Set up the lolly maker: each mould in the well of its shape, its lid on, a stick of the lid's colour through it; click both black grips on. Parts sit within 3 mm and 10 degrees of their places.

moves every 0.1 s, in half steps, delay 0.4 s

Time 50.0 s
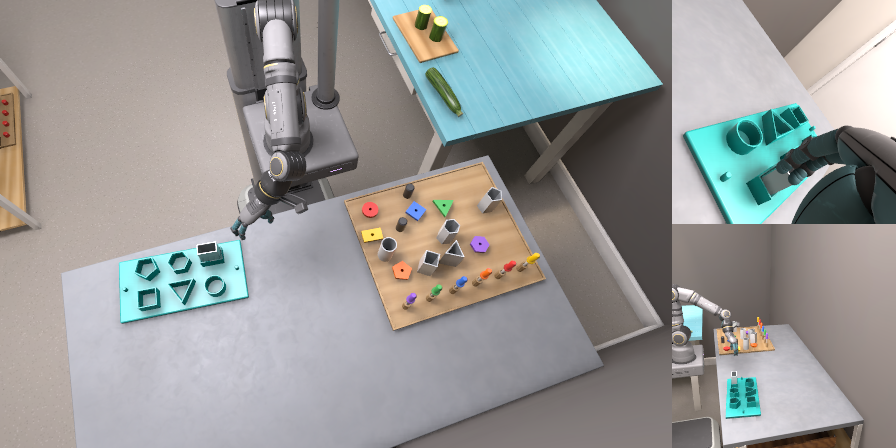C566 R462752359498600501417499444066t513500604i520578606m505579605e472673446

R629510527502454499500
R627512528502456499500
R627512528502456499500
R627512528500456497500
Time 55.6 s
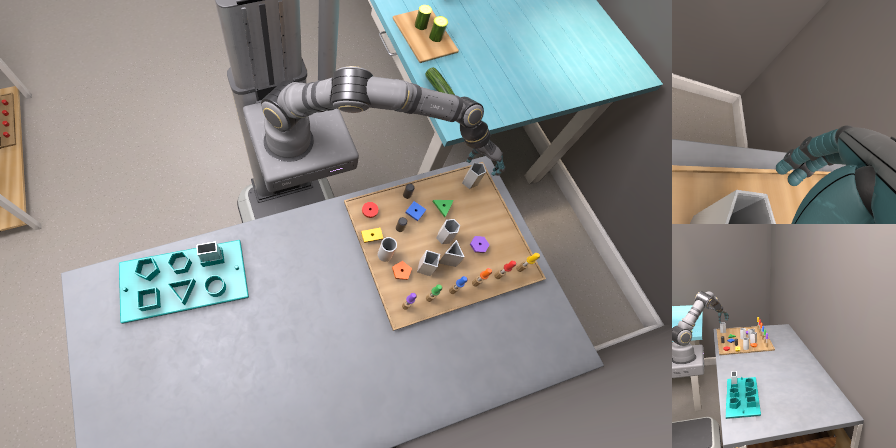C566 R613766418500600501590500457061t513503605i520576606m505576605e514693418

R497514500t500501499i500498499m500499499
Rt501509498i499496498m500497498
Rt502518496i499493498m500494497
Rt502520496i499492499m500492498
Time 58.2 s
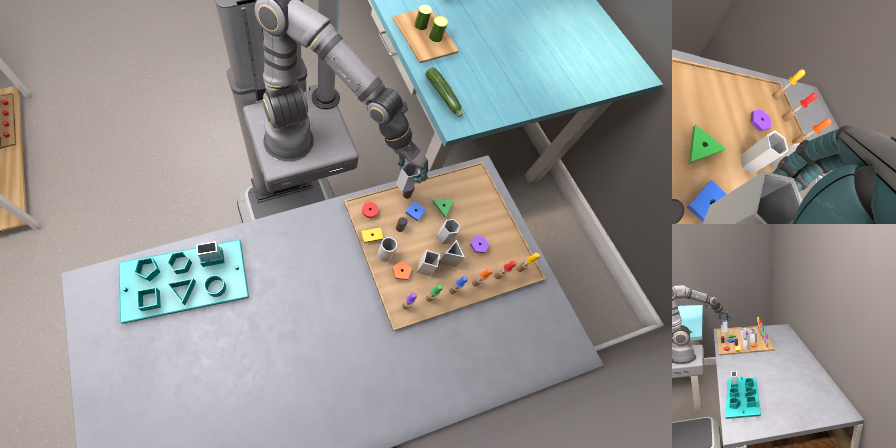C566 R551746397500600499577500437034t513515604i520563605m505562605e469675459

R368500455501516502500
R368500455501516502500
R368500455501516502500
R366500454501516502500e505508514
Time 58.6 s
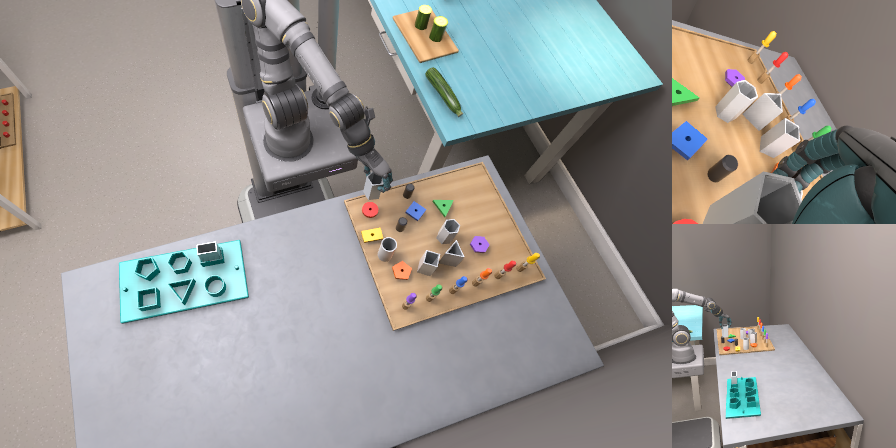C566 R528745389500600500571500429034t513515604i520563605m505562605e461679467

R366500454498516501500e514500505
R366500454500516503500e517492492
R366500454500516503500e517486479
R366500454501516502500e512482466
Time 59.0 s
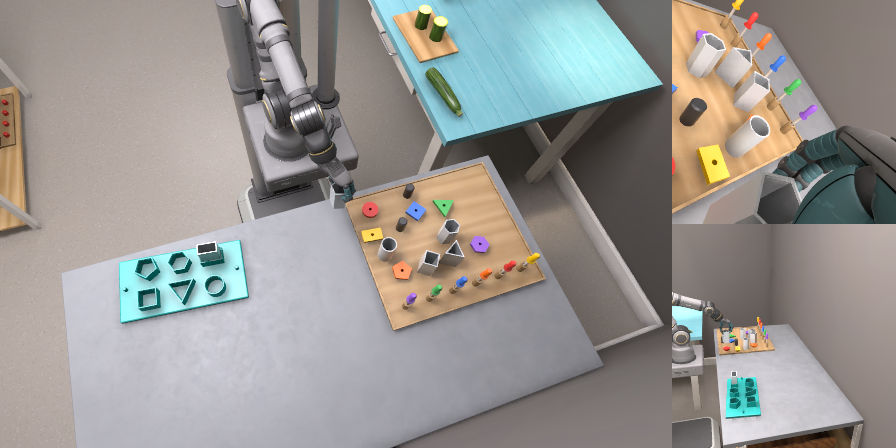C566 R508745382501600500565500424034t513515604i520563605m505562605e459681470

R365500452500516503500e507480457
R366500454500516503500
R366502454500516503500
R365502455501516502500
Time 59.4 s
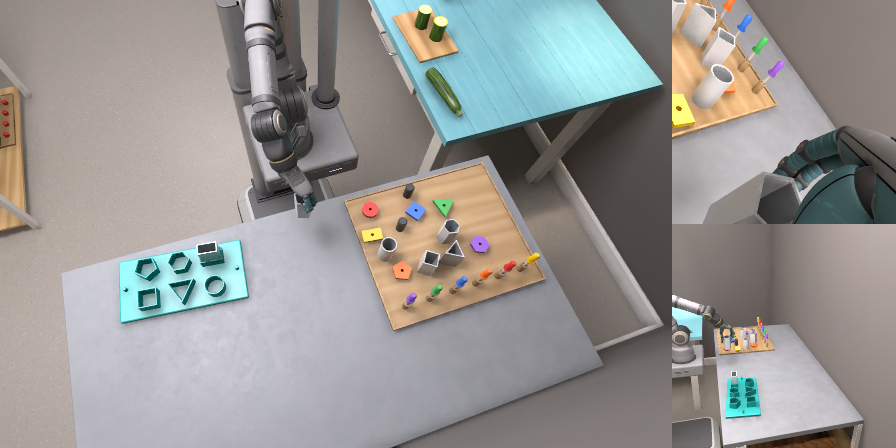C566 R485745374501600500557500418034t513515604i520563605m505562605e461681470

R364500453501516502500
R366502454501516502500
R366502454500518503500
R366502454500518503500
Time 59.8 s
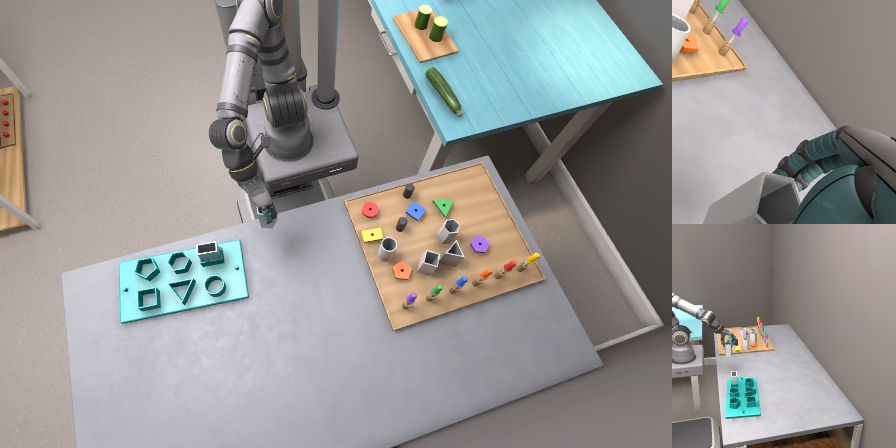C566 R459745366501600500549499413034t513515604i520563605m505562605e461676458

R366500454498516504500e550522318
R368502452498516504500e517544328
R369510454498516501500e475560355
R370518456500514500500
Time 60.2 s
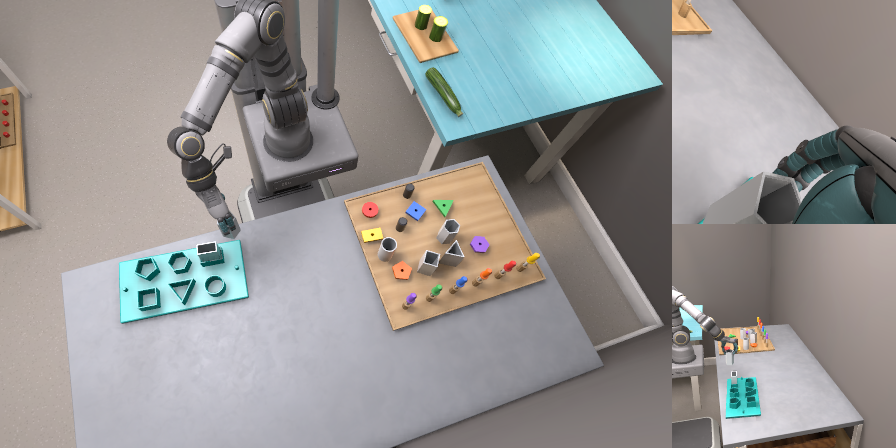C566 R436745358502600501540500408034t513515604i520563605m505562605e467674436

R373526456500514500500
R374536458498512501500
R385550462498510501500
R402562467
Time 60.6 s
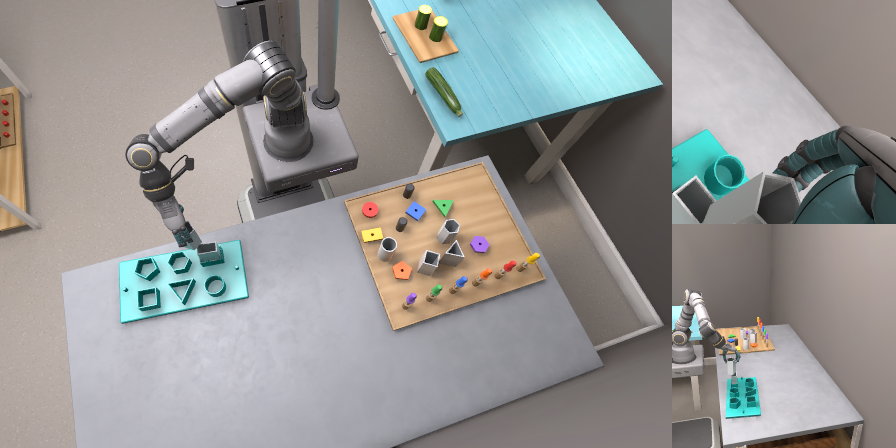C566 R413746350500600500531500405034t513515604i520563605m505562605e466683408

R433562475
R463552485
R487530493
R496514498
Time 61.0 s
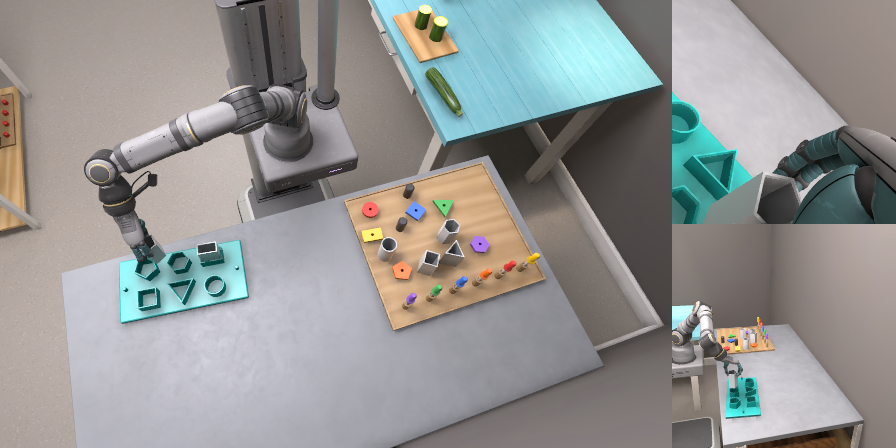C566 R393751343501600500525500403034t513515604i520563605m505562605e455693398

hold
R502500499500502500500
R502498499
hold
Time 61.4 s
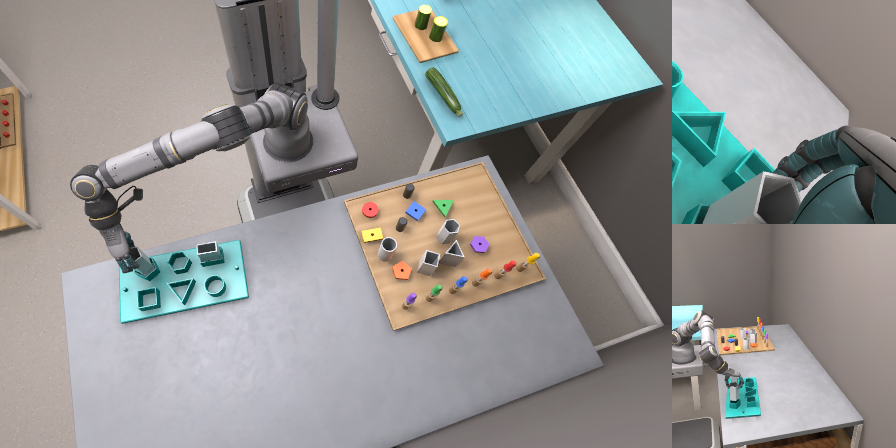C566 R384761340500600500524500403034t513515604i520563605m505562605e446702395

Rt500520495m501490498
R503502500
R504508502499500498500
R504516502
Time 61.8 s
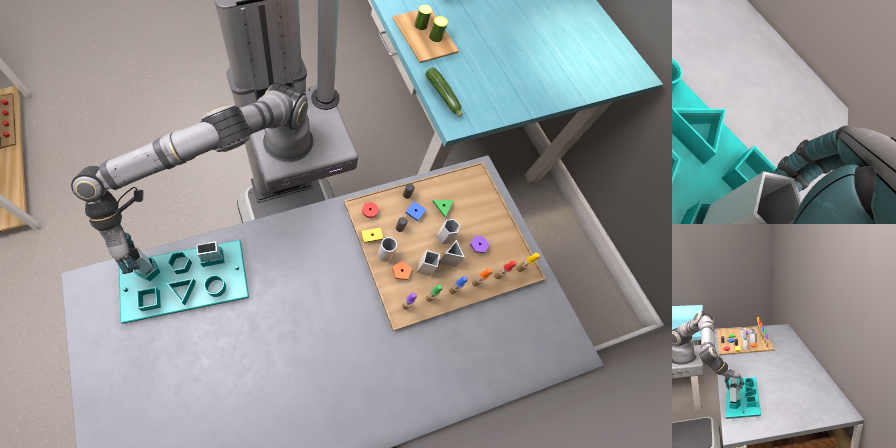C566 R384762340500600500523500403034t513515604i520563605m505562605e446702395

R501522502
R500528500e498512491
R500532500e497514490
R500532500t503520496e497514490
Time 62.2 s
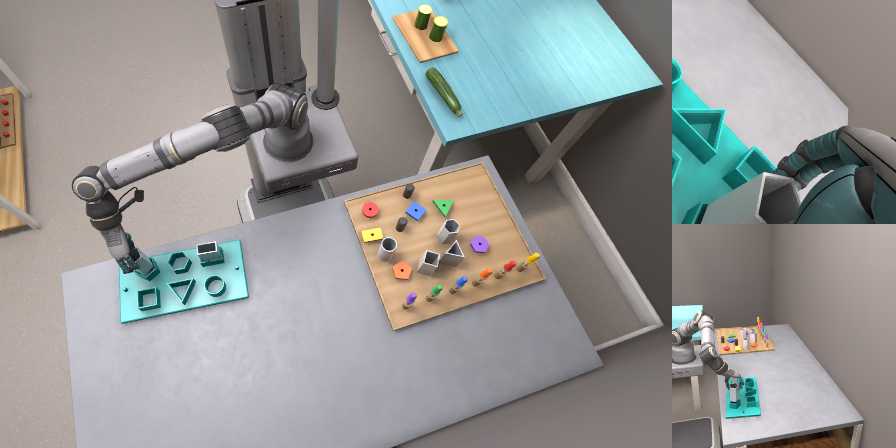C566 R384762340501600500523499403034t512516604i520563605m506562605e446702395

R500530500
R502524499
R502520499
hold
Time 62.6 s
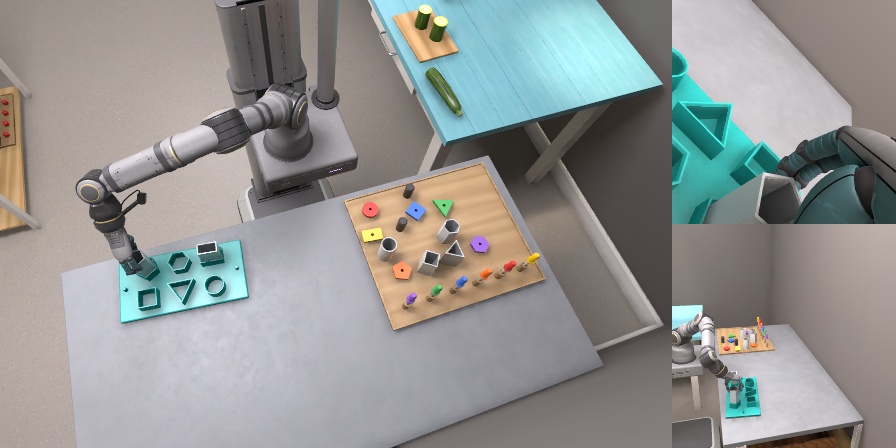C566 R384767340501600499523499403034t512516604i520563605m506562605e446703394

hold
hold
R500500500t501511498i499494499m500495499
R500498500t501500500i500499500m500499500
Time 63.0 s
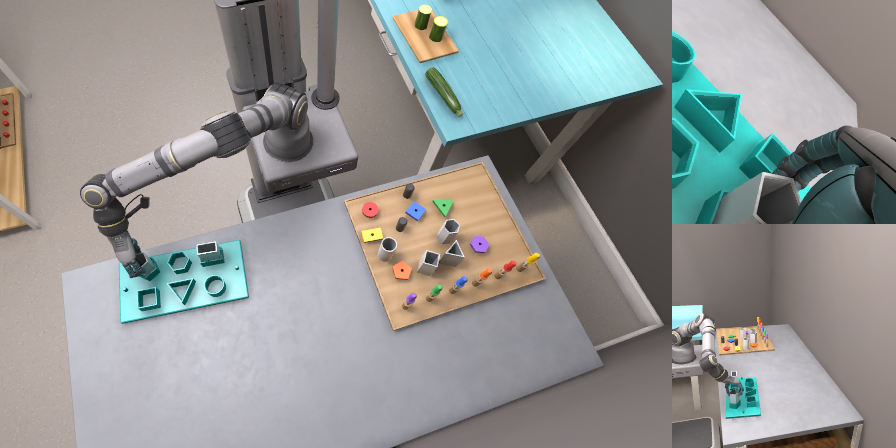C566 R384771340501600499523499403034t513515604i520562605m506562605e445705393

Rt500499500i500501500m500501500
R500496500t500499500i500502500m500502500
R500482500t500499500i500502500m500503500
R503464500t500498500i500503500m500503500
R516442501500498500500t500493500i499508500m500509500
R535432503t499488500i499513500m500513500
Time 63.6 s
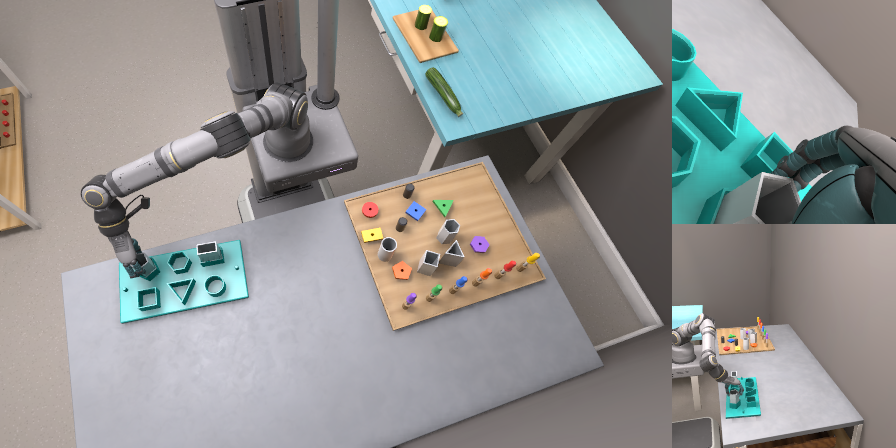C566 R384772340501600499523499403037t513513605i521563605m506562606e445705393

R567434509500496500500t499489500m500512500
R598448513500492500500e579434528
R621466516500488500500e588432536
R630482519502484499500i500501500
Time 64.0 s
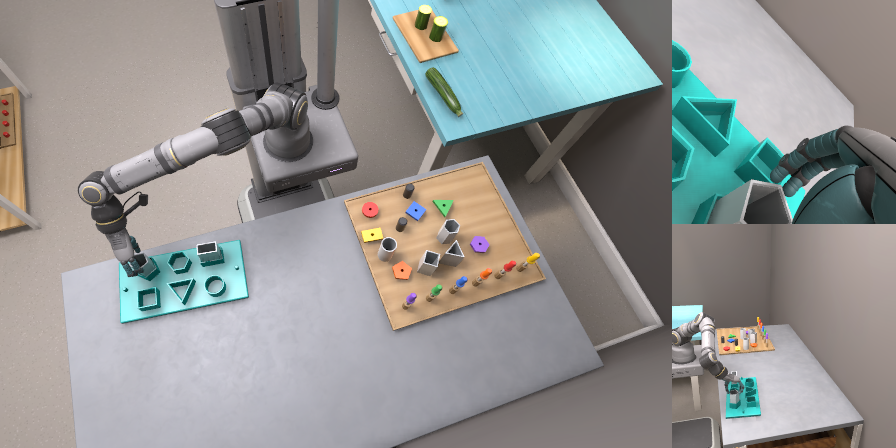C566 R385767341501600499523499403045t513510605i521568605m506567606e446703394

R633492519502484499500
R634498521502482499500
R636502519502482499500
R635506518502482499500
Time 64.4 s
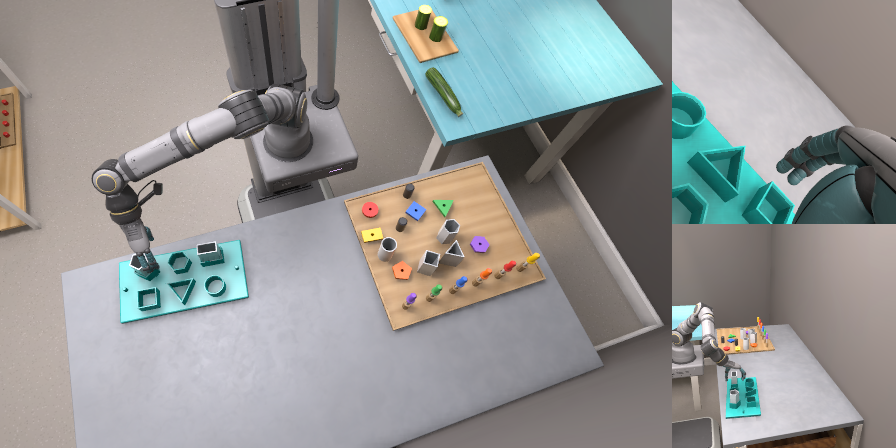C566 R402756343500600499528499404066t512500605i520578605m506579606e462688401

R635508518502482499500
R633508519500482500500
R633506519500480500500
R632506518500480500500
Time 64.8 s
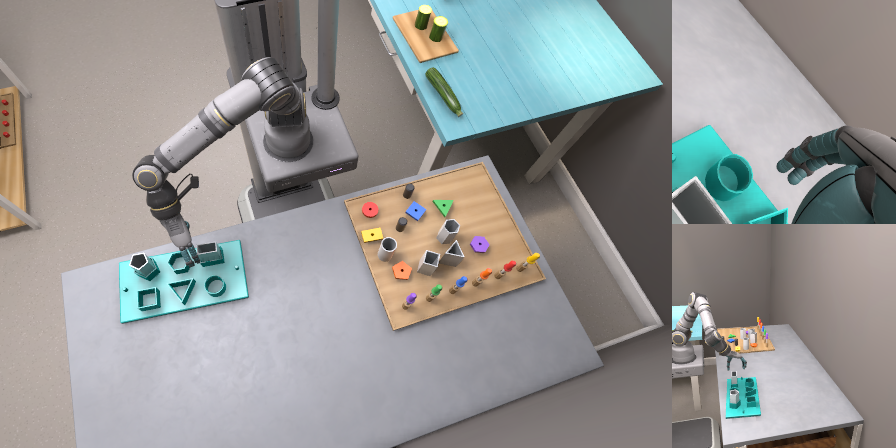C566 R423756346501600499537499407067t512499605i520579605m506579606e470681411

R632506518502482499500
R632506518502482499500
R632506518500482500500
R633506519500482500500
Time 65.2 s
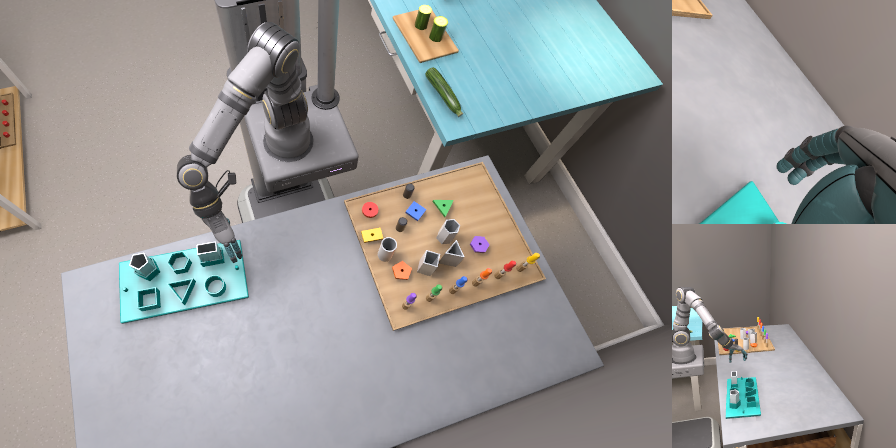C566 R450757350500600499548499412067t512499605i520579605m506579606e470674432

R633506519500482500500
R633506519502482499500
R632506518502482499500
R632508518502482499500
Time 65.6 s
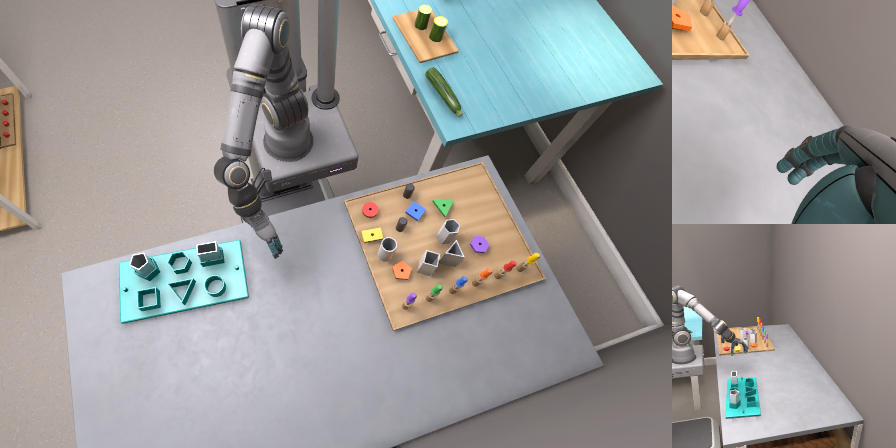C566 R470759353500600500556500417067t512499605i520579605m506579606e466673440

R632508518499482498500
R633506519499482498500
R631506520499482498500
R631506520500482500500
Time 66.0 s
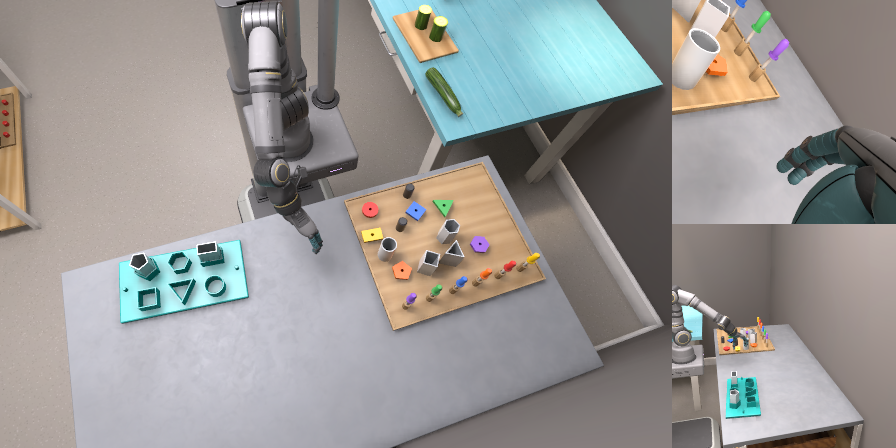C566 R494760357500600500565500424067t512499605i520579605m506579606e466673442

R630506519500482500500
R632506518500482500500
R633506519500482497500
R633506519500482497500
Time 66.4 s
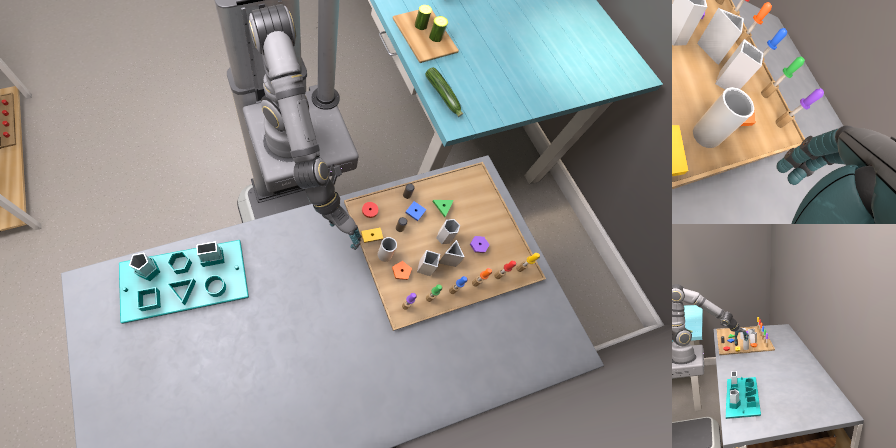C566 R517761360500600500573500431067t512499605i520579605m506579606e471673438

R633506519500482497500
R632506518500482500500e577522479
R630506519500484500500
R630506519499486498500
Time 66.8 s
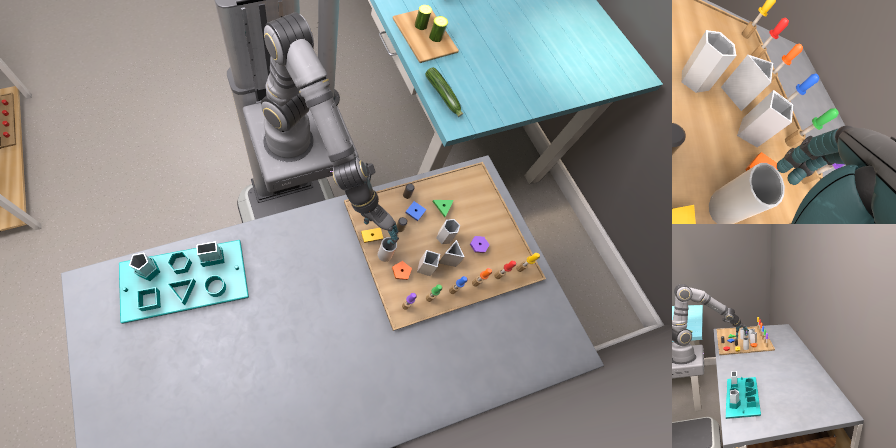C566 R543763364500600500581500441067t512499605i520579605m506579606e484675431

R627506518499488498500
R618506516499492498500
R594504514
R566502510
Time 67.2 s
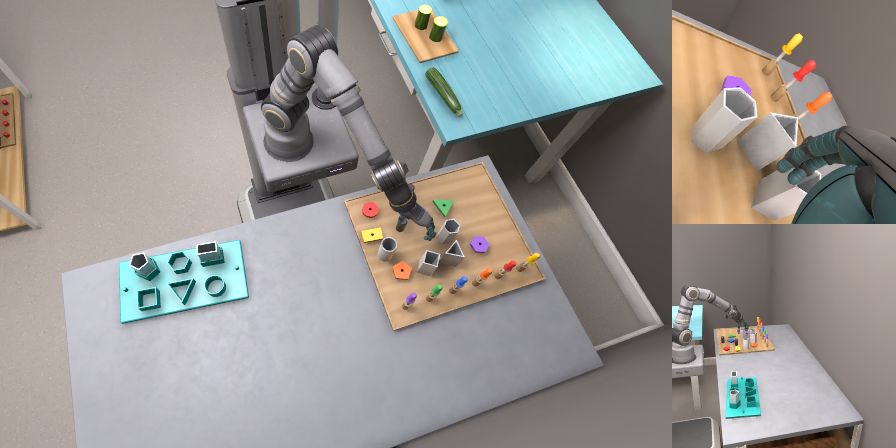C566 R564764367499600500586501449067t512499605i520579605m506579606e494678428

R536500505
hold
hold
hold
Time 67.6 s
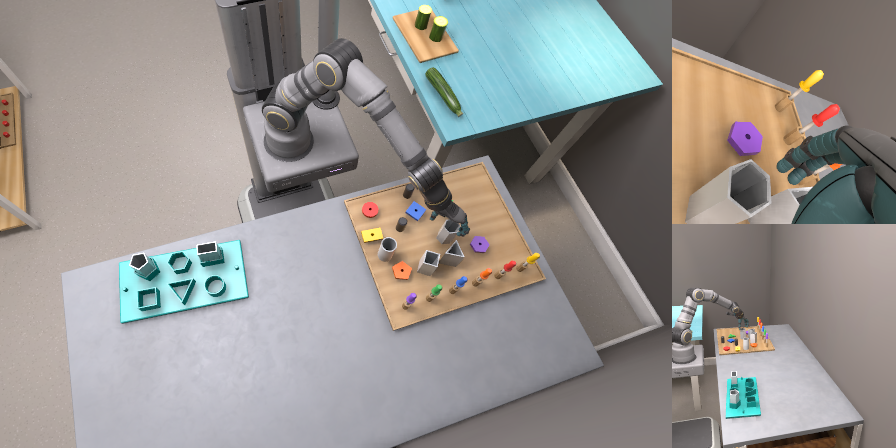C566 R585765370499600500589501454067t512499605i520579605m506579606e507685426

hold
R496512498502488499500t500505500i500495500m500495500
R494526499502480499500t500510500i500490500m500490500
R496536498500482500500t500511500i500489500m500489500
R497538500500490500500t500510500i500489500m500488500
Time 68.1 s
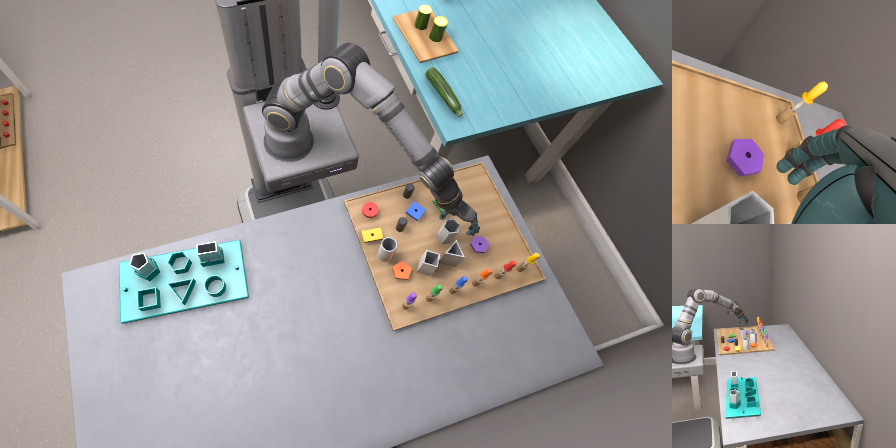C566 R590765371500600500589500454067t512499605i520579605m506579606e510686427

R498532501t500510500i500488500m500488500
R497524500t500510500i500488500m500488500
R499512498t500499500i500499500m500499500
Rt501507499i499498499m500497498
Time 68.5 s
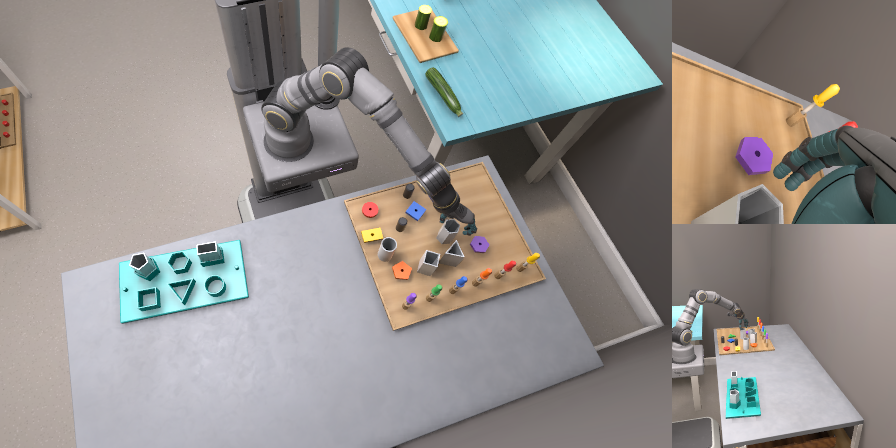C566 R589770371500600500592500462047t512509605i520569606m506569606e510688422

Rt502516497i499494498m499494497
Rt502522496i499491498m499491497
Rt502520496
R499498498t501522495i499488498m500489497
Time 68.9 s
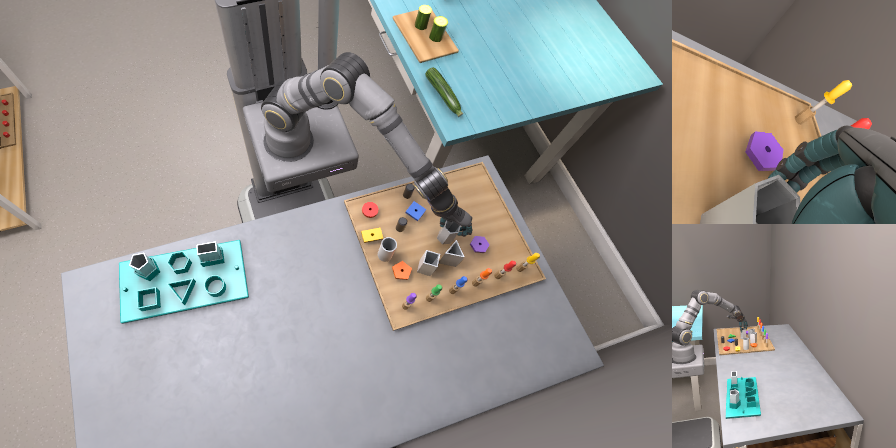C566 R589773371500600500593500463037t512512605i520562606m506562607e510688421

R499484498
R496464498
R485430497500502500500
R468404494500504500500
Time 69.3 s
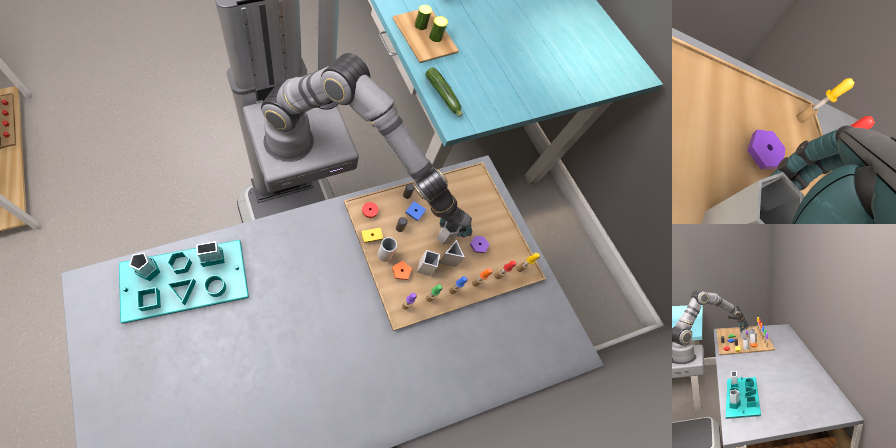C566 R589774371500600500593500463035t513514605i520562605m505562605e510689421

R438400492500508500500
R410412488500512500500
R387438484500516500500
R371460480500518500500
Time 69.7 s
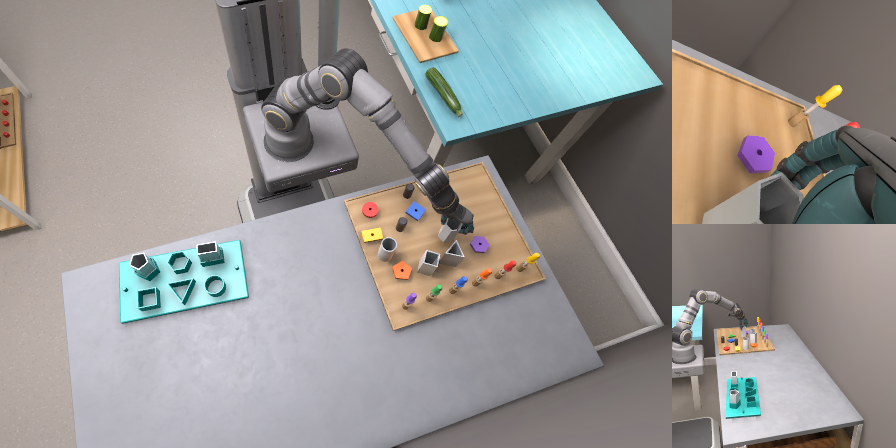C566 R587764371500600500592500462035t512514605i520561606m506561605e507685424

R364476481500520500500
R361484480501520502500
R361488480501520502500
R360490479501522502500
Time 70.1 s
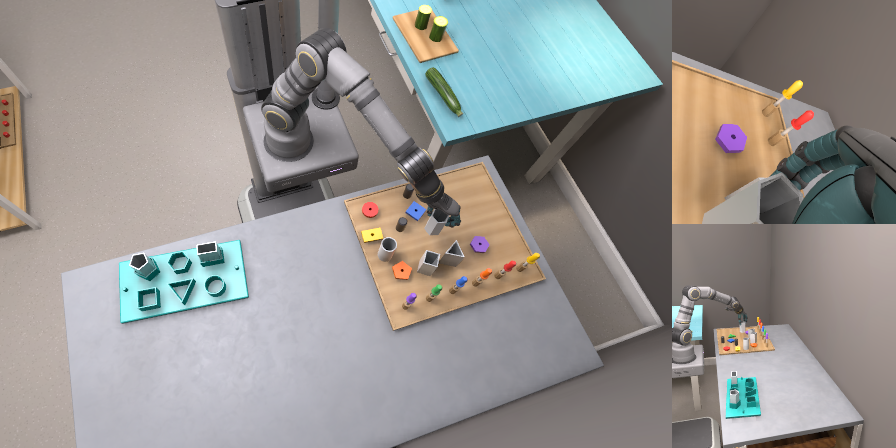C566 R573752369500600500589500455035t512514605i520561606m506561605e497679428

R360490479501522502500
R363490479501520502500
R363490479501520502500e430502533
R363490479500520500500
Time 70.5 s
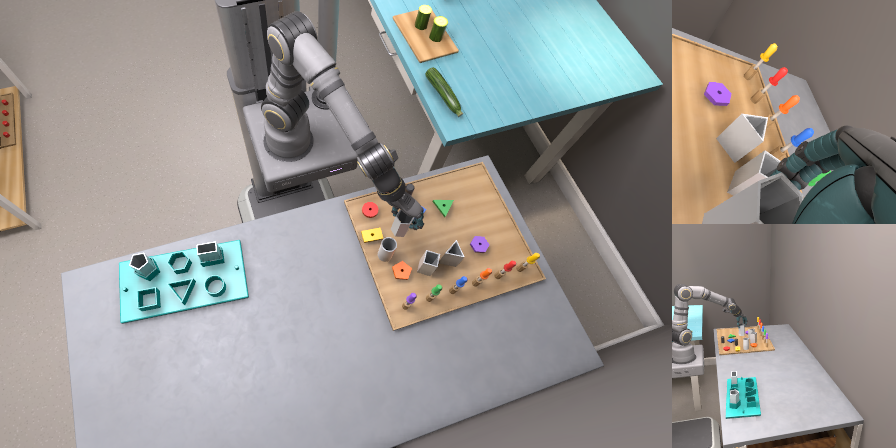C566 R549749365501600500583499445035t512514605i520561606m506561605e481674434

R361490480500520500500
R361490480501520502500
R363490479501520502500
R363490479501522502500
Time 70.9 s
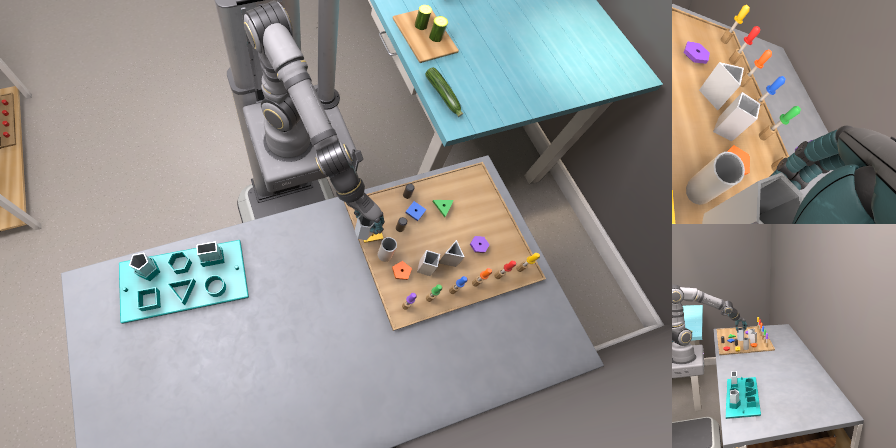C566 R522747361501600500575499433035t512514605i520561606m506561605e465674441

R363490479501522502500
R363488479500522503500
R363488479500520503500
R363490479501520502500
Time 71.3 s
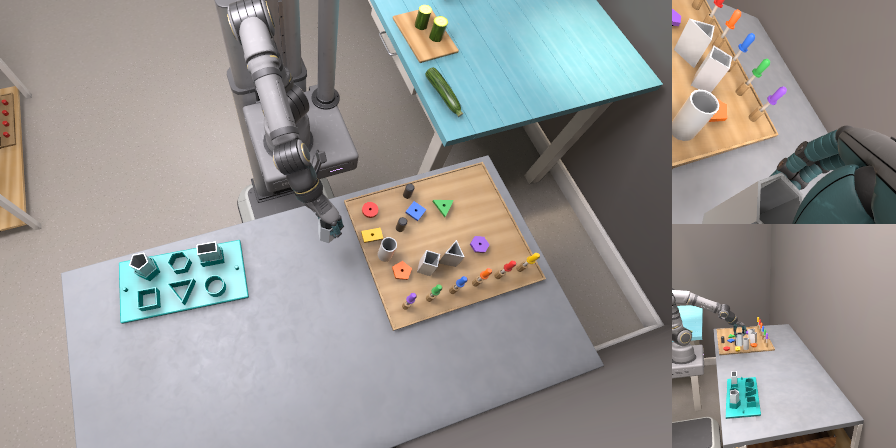C566 R498745358501600500566500425035t512514605i520561606m506561605e457675447

R365490478500520500500
R365490478500520500500e495500484
R366490479500520500500t503521495e497500477
R364488481500520503500e497498467
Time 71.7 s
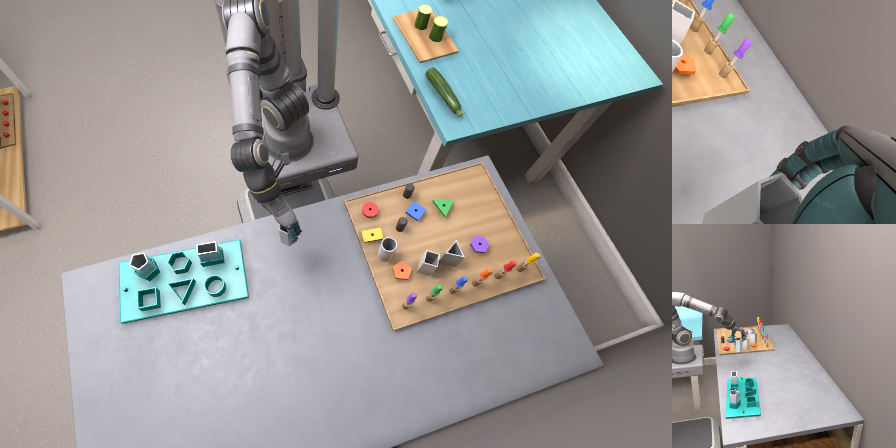C566 R473743354501600500556500417035t512514605i520561606m506561605e455676450

R364488481500522503500e494500462
R363490479500522503500e474506462
R365498478501520502500
R365508478501520502500
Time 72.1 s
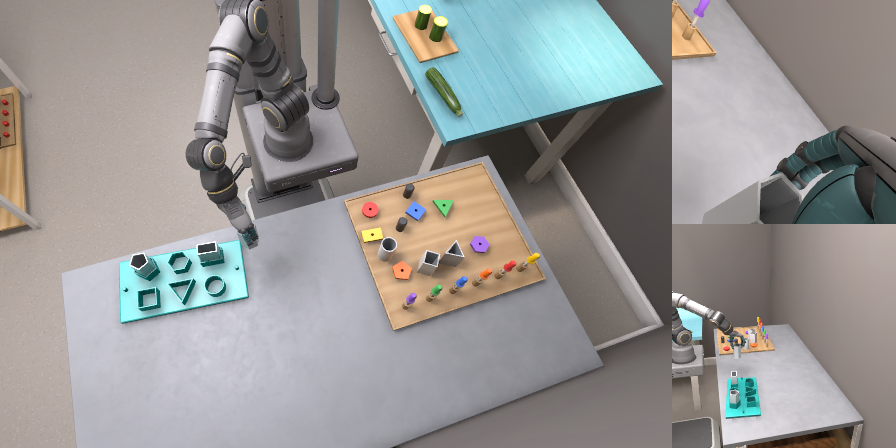C566 R449741351501600500545500411035t513513605i520561606m506561605e454676446

R370532481500520500500
R381556483500520500500
R406582486500516500500
R433598488500510503500
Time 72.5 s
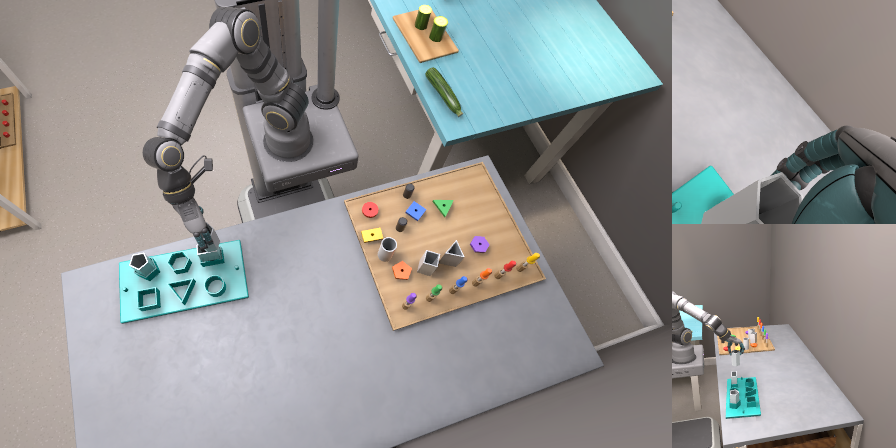C566 R429740348501600500536500407035t513513604i520561606m506561605e450677441

R462590494500506503500
R482568496
R496538498
hold
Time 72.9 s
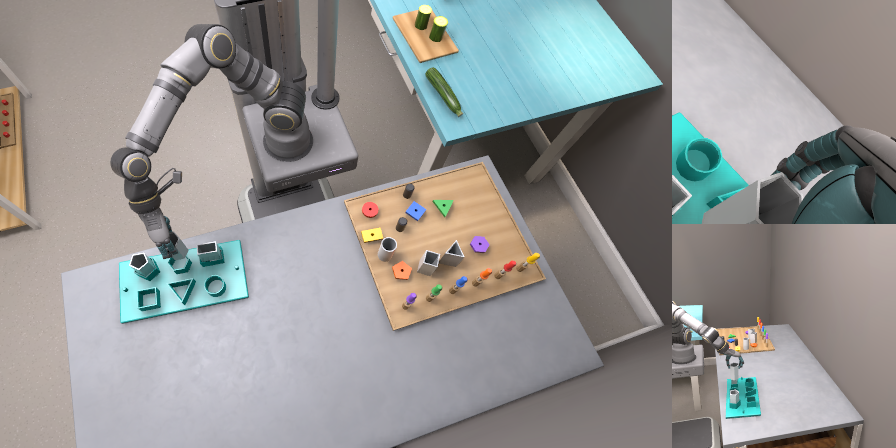C566 R409750345501600500526500403035t513513604i520561606m506561605e436685437

R502504499t501522495
hold
hold
hold
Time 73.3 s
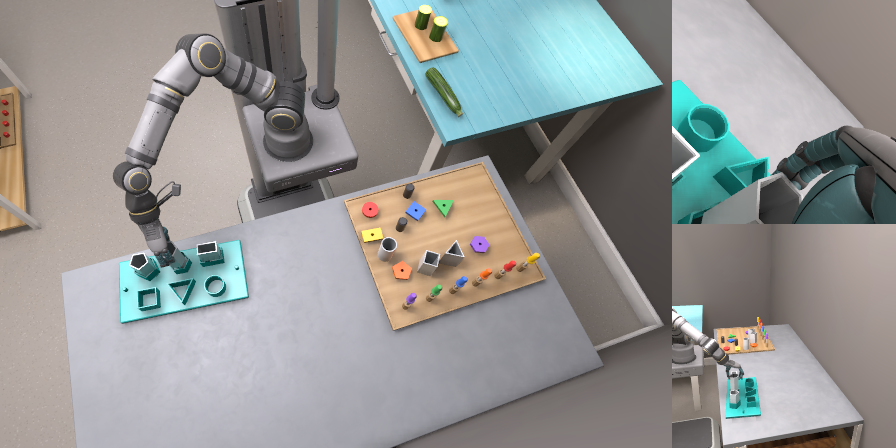C566 R405762344500600500524500403035t513513604i520561606m506561605e429690435

hold
R502500499
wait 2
R501504502499500498500
R501508502
R501514502499498498500e496504498
R502520499
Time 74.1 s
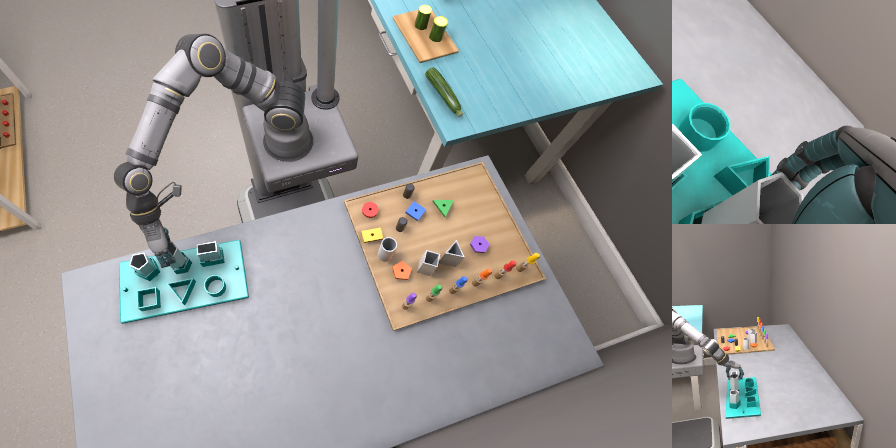C566 R405762344500600500524500403035t513513604i520561606m506561605e429690435

R502528499
R500532500
R500534500
R502532499
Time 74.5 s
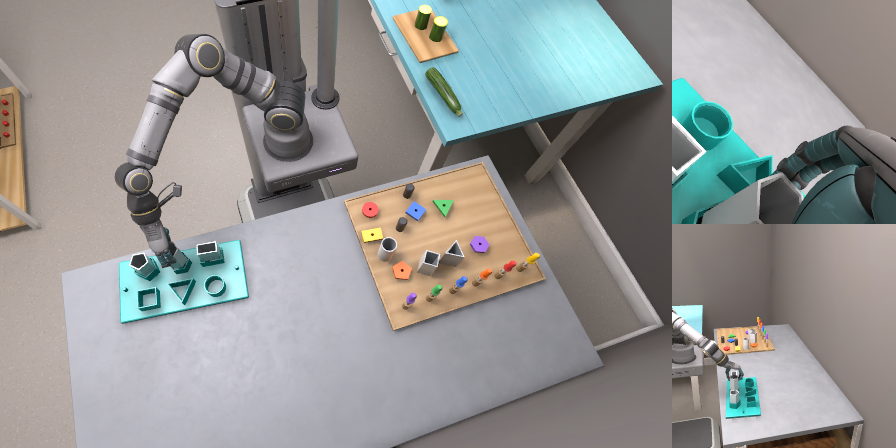C566 R405764345501600499524499403035t513513604i520561606m506561605e429691436

R502526499t500521495
R502518499
R502510499
hold
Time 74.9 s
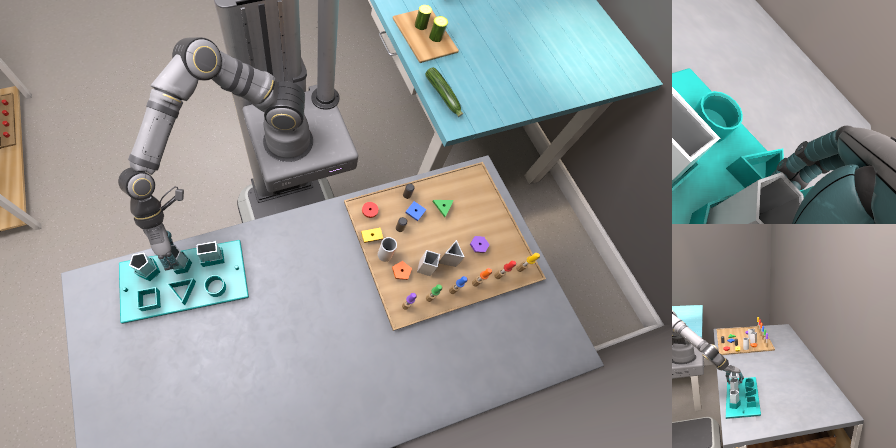C566 R405770345501600499525499403035t513513604i520561606m506561605e426693435

hold
R502500499t502516497i499492498m500492498
Rt501506500i500497500m500497500
R502498499t500499500i500501500m500501500
R500496500t500499500i500501500m500501500
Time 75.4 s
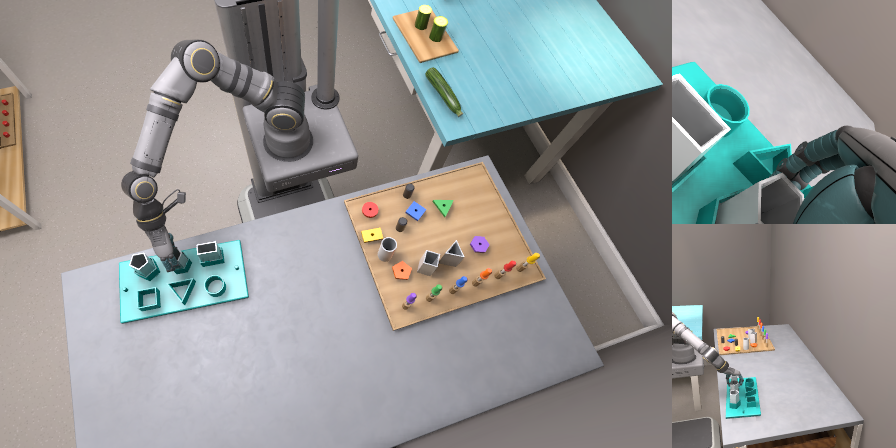C566 R405772345501600499524499403035t511513604i520561606m506561605e425694435

R500482500t500499500i500502500m500502500
R502464499t500498500i500502500m500502500
R514438499t500495500i500507500m500506500
R532422498t501491500i500512500m500511500
R564422501500496500500t501491500i500512500m500512500e555452513
R595436503500492500500t501495500e567448515
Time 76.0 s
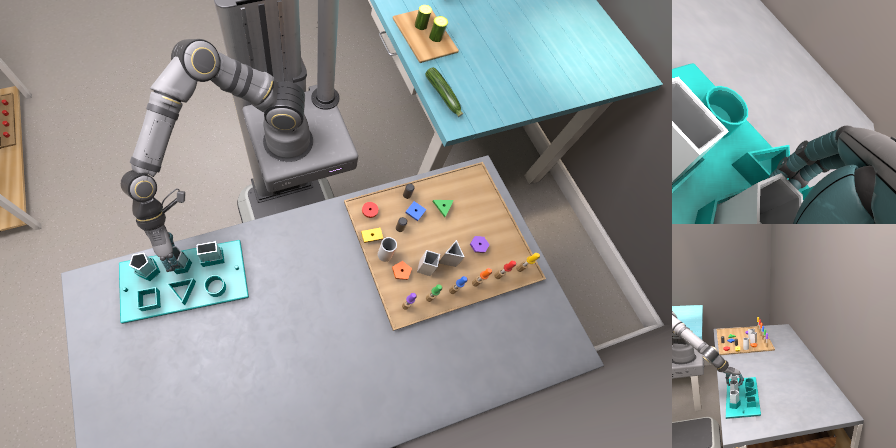C566 R405769345501600499525499403041t511510604i520563606m506564606e427693435

R621456503502490499500m499504499e571452514
R631470503502488499500e571458514
R636484504502486499500e569464511
R636492504500486500500
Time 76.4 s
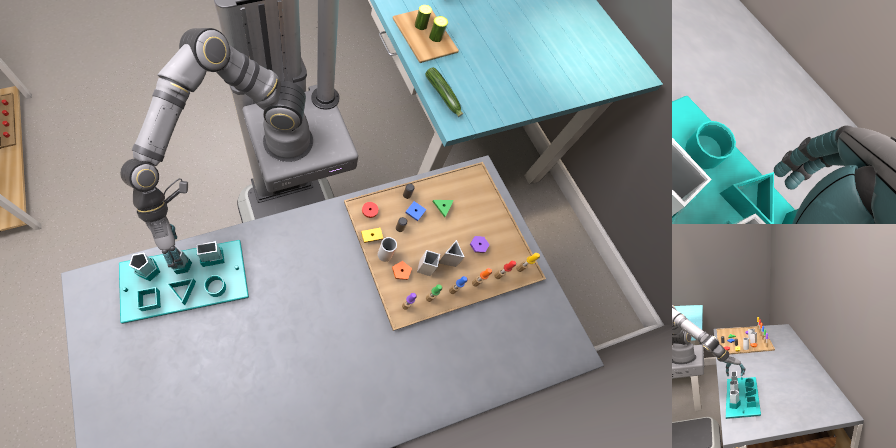C566 R415756345501600499526499404062t512501605i520576606m506576606e435685438

R638500505500486500500
R636504507502486499500
R636508507502484499500
R635508505500484497500
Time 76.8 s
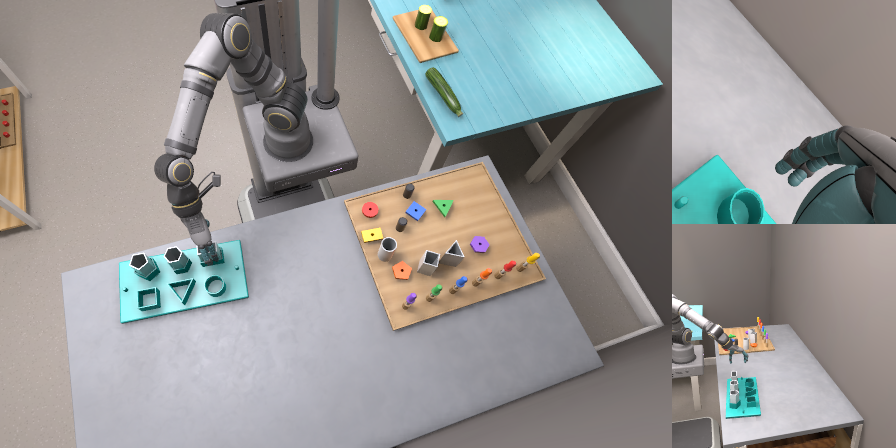C566 R435752346501600499533499406063t512501605i520577606m505577605e445679439

R636510504499486498500
R636510504499486498500
R636510504500486500500
R638510505502484499500
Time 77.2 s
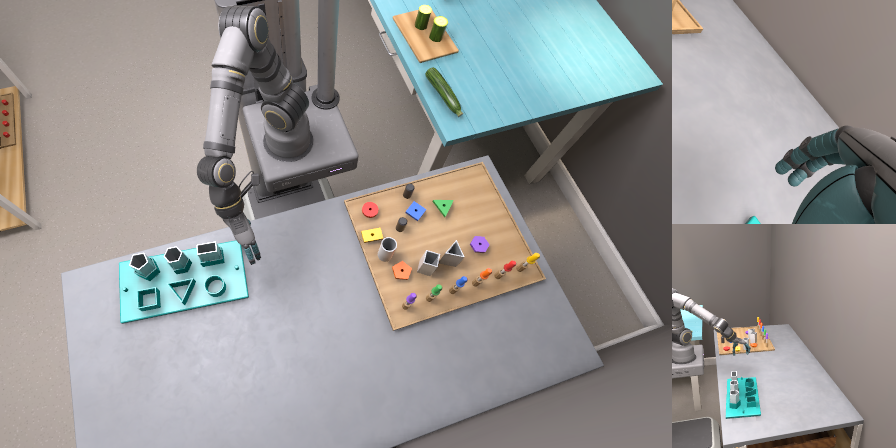C566 R459753347500600500541500409063t512501605i520577606m505577605e455676441

R638512505502486499500
R635512505500486500500
R635512505499486498500
R635510505499484498500
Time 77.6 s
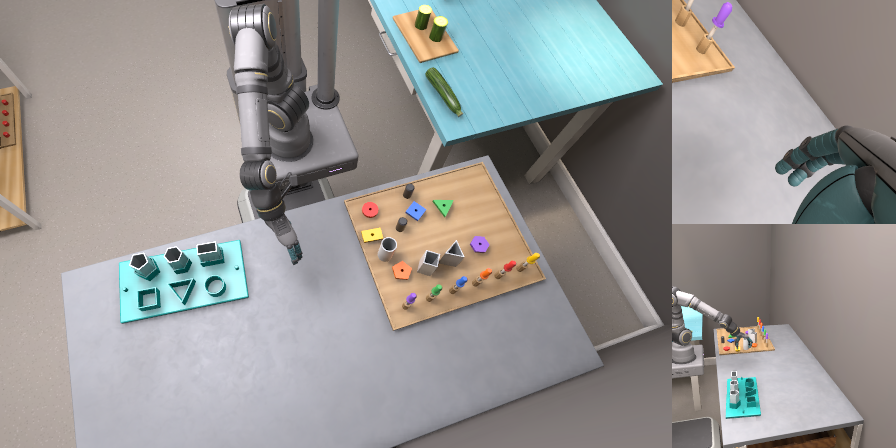C566 R486755348500600500550500413063t512501605i520577606m505577605e462674439

R636510507499486498500
R638510505500486500500
R635512505500486500500
R635512505500486500500
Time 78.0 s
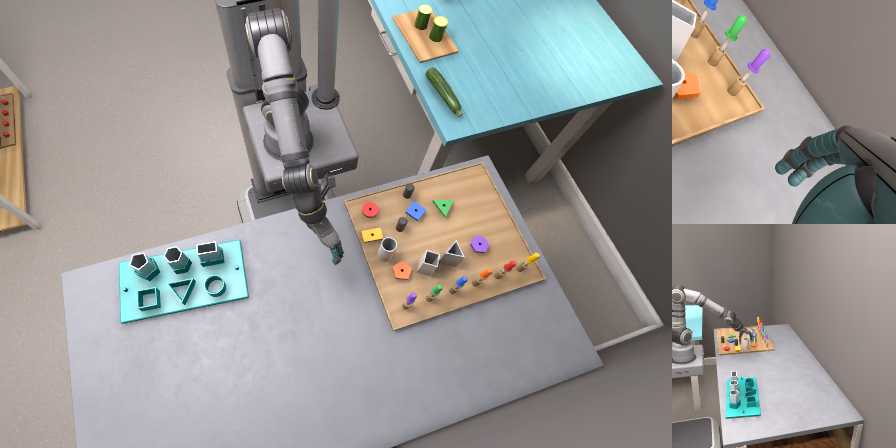C566 R507757349500600500556500417063t512501605i520577606m505577605e469673436

R635512505499486498500
R636512507500486497500e586530487
R635510505500484497500
R635510505500484500500
